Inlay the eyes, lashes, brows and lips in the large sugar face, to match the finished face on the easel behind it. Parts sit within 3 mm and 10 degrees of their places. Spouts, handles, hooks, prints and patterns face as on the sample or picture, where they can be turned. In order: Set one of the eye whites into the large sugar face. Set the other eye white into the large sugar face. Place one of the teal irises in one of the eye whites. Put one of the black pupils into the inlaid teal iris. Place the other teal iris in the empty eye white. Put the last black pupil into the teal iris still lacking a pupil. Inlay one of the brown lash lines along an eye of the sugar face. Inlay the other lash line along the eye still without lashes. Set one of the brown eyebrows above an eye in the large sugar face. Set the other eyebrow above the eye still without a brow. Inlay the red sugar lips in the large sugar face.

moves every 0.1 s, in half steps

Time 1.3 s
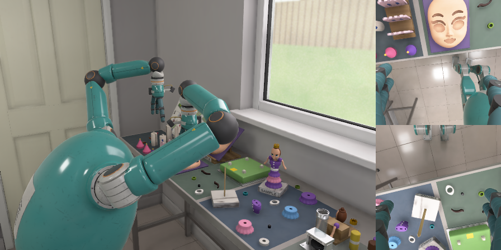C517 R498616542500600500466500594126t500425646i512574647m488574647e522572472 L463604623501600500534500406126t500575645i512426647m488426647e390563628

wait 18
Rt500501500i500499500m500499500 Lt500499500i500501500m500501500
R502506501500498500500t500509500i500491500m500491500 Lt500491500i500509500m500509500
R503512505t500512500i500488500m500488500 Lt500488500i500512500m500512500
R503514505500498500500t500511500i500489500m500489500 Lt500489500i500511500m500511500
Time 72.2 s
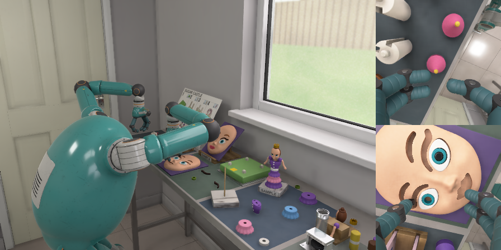C517 R479656628500600500435500424075t500453645i512545647m488546647e518604564 L430645686500600500437499422020t500519630i512482631m488482631e355585689

R506502508t500499500
R505502506
R505504506
R505504506
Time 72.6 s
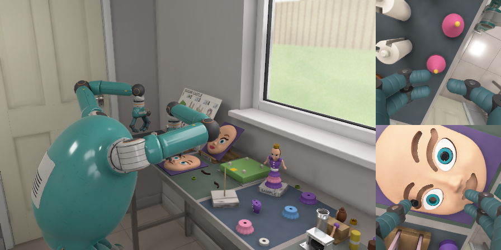C517 R480656630500600500435500424076t500452645i512545647m488546647e518604564 L430645686500600500437499422020t500519630i512482631m488482631e355585689

R505502506
R504500505t500501500
R504500505
hold
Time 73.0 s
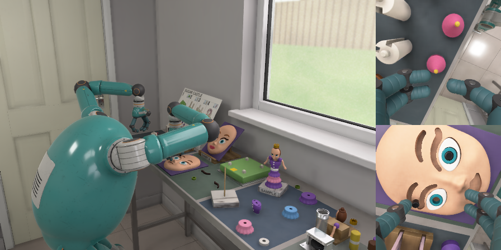C517 R481656631500600500435500424076t500453645i512545647m488546647e518604565 L430645686500600500437499422020t500519630i512482631m488482631e355585689

R503498503
R501490502
R501482502
R500474500
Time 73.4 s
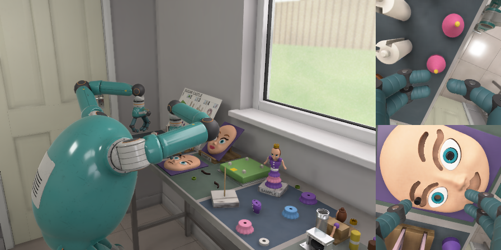C517 R481654631500600500435500424076t500453645i512545647m488546647e518603565 L430645686500600500437499422020t500519630i512482631m488482631e355585689

R500470500
R500478500
hold
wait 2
R500500500
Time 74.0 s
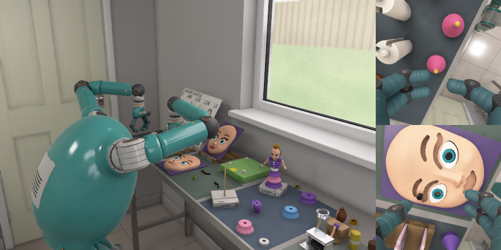C517 R481650631500600500435500424076t500453645i512545647m488546647e517601565 L430645686500600500437499422020t500519630i512482631m488482631e355585689

R500500500500502500500t500504498i500496496m500496496
R501502502498514501500t500509492i500488486m500488486
R503502503498528501500t500512486i500487484m500487484e498494501
R504504505498536501500t500511486i500489488m500489488
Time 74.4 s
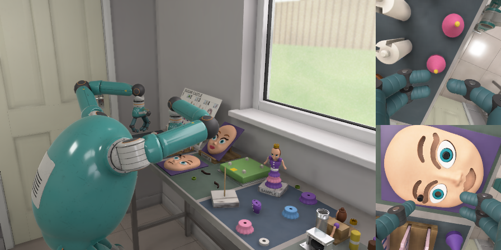C517 R481651631500600499428499431056t500461639i512534636m488534636e517601565 L430645686500600500437499422020t500519630i512482631m488482631e355585689

R504504505498540501500t500509491i500490495m500490495
R502504506497540500500t500506496i500490499m500489499
R502504506497540500500i500487500m500488500
R504502505497540500500t500504500i500494500m500495500
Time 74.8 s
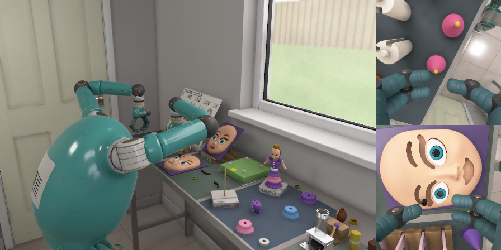C517 R482651633499600498411498455035t500471629i512523631m488523631e516601566 L430645686500600500437499422020t500519630i512482631m488482631e355585689

R503504503498540501500t500505500i500494499m500495499
R503504503500538500500t500509500m500496499e498492501
R504504505497538500500t500505500m500496500
R504502505497540500500t500504500i500498500
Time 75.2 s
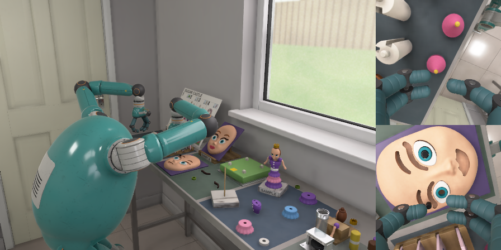C517 R483652633498600497401498483022t500478630i512517630m488517630e516600567 L430645686500600500437499422020t500519630i512482631m488482631e355585689

R502504506497540500500t500504500
R504506505497540500500t500504500
R503504503497538500500t500501499i500499499m500499499
R503504503497538500500t500502498i500497499m500497499
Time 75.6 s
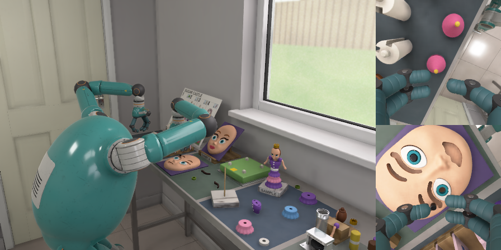C517 R483653634497600496401498513018t500481630i512516630m488516631e515600568 L430645686500600500437499422020t500519630i512482631m488482631e355585689

R501504504497540500500t500501500i500500501m500500499
R502504506497540497500i500501501m500501501e495494504
R504504505497540497500m500501501
R504504505497540500500
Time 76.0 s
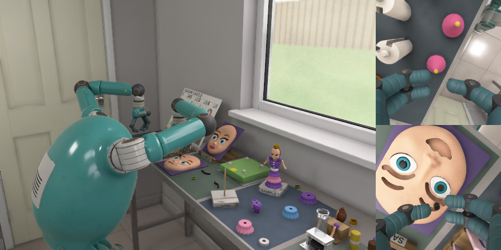C517 R484654635498600495409500541017t500482629i512516631m488516631e515599569 L430645686500600500437500422020t500519630i512482631m488482631e355585689

R503504503497538500500
R504504505497538500500
R502504506496538498500e494490505
R501504504497538497500
